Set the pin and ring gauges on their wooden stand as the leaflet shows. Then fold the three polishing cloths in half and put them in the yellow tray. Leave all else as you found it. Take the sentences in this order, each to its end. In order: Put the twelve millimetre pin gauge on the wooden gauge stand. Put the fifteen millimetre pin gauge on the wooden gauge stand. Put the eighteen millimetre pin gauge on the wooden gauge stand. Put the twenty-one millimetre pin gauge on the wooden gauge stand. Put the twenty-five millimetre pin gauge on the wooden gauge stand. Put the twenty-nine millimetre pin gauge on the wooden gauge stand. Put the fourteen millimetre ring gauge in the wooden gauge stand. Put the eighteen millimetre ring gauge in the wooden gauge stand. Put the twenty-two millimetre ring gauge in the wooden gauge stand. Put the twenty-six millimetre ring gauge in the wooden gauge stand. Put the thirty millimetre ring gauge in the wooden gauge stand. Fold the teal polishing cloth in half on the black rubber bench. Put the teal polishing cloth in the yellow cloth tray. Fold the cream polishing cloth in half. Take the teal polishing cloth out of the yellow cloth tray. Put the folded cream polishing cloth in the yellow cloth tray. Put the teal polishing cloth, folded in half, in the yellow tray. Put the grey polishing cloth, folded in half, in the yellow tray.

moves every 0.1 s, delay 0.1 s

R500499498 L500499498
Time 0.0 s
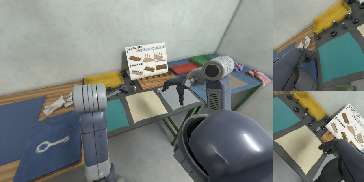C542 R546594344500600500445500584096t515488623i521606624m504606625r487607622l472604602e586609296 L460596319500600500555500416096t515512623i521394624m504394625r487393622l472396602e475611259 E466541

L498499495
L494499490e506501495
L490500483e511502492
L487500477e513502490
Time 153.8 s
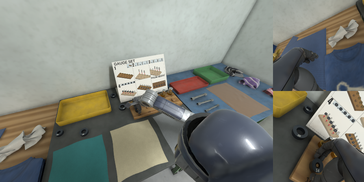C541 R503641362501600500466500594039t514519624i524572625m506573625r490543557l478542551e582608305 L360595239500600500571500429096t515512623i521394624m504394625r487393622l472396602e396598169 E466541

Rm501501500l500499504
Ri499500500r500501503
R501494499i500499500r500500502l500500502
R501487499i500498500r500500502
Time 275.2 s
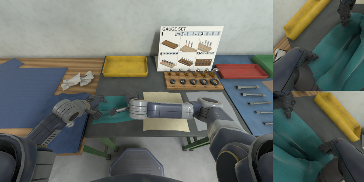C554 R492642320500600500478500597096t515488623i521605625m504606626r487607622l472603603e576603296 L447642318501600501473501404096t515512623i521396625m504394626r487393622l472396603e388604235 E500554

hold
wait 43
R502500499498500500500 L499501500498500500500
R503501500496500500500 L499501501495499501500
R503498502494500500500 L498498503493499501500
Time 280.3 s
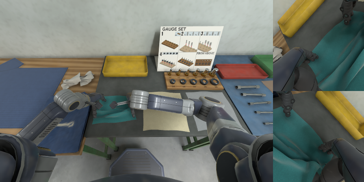C554 R493640321500599487478513597096t515488623i521605625m504606625r487607622l472604602e576602297 L446640321499599486474486404096t515512623i521396625m505395625r487393622l472396602e387603246 E500554

R501502502 L501502505
R501503501499500500500 L500503502
L500503500499500501500m499495499
Rm499502500 Lm499494499
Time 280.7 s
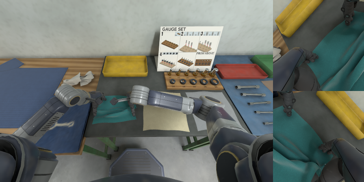C554 R493640322499599484477516596096t515487623i521605625m504605625r487607622l472604602e576602298 L446640323500599483474484405096t515512623i521396625m504398626r487393622l472396602e387603251 E500554

Lm499493499
L500503500m498492500
Rm499503500 Lm498491500
Rm498504500
R501503500 Lm498490499
Lm498489499
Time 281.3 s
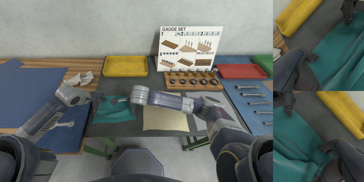C554 R493640322499599484477516596096t515487623i521605625m504605625r487607622l472604602e576602298 L447640323499599483474484405096t515512623i521396625m504397626r487393622l472396602e387603252 E500554

Rm498504500
R501502500 Lm498488498
Rm498505500 L500503501m499487498
hold
Rm499505500 Lm499487498
hold
R502502502 L500503502m499487497
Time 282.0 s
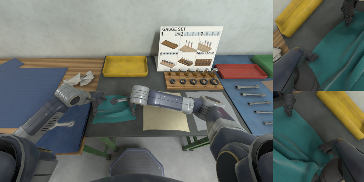C554 R493640322499599484477516596096t515487623i521605625m504605625r487607622l472604602e576602298 L447639323499599483474484405096t515512623i521396625m504395626r487393622l472396602e387603252 E500554

R502502504m499506500 L500503504
R501503507 L500503506
R501503510 L500503509
R502503512 L500504512m499492499
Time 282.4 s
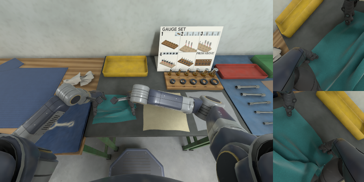C554 R493640323499599483477516596096t515487623i521605625m504603626r487607622l472604602e576602298 L447640324499599483474484405096t515512623i521396625m504391624r487393622l472396602e387603253 E500554

R501503515m498511498 L501504515m499493499
R501504518m498512498 L500505516m498492499
R501504519m499512497 L500506517
R502504518m499513497 L499506518
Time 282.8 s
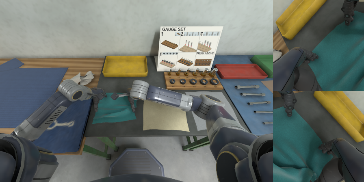C554 R493640329499599483477516596096t515487623i521605625m504603626r487607622l472604602e576601299 L447640330499599484474484405096t515512623i521396625m505396625r487393622l472396602e387602258 E500554

R501504519 L499506519m498485498
R501504519m499510498 L499506519m497484497
R501504518 L499506518m497482497
R501505518 L499506518m497481496
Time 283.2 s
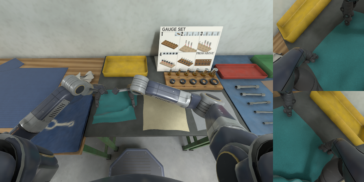C554 R493640336499599484477516596096t515487623i521605625m504606625r487607622l472604602e575600301 L447640337499599484474484405096t515512623i521396625m505399626r487393622l472396602e389602264 E500554

R501505519 L499507518m497480496
R501505519 L499507518m497480496
R501505517m499511498 L499507517m497479496
R501505514 L499507514m497479496
